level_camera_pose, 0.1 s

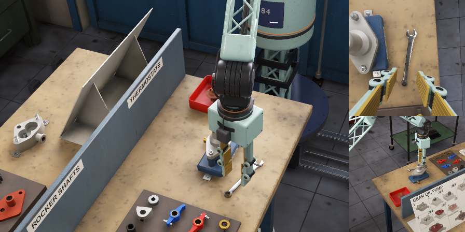R 65 1227 1064, 0 100 0, 76 0 -65, 50. Camera 1296, -6 68 73, 100 9 0
R516807516500600500576500435050

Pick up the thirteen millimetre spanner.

R516808516500600500576500434030
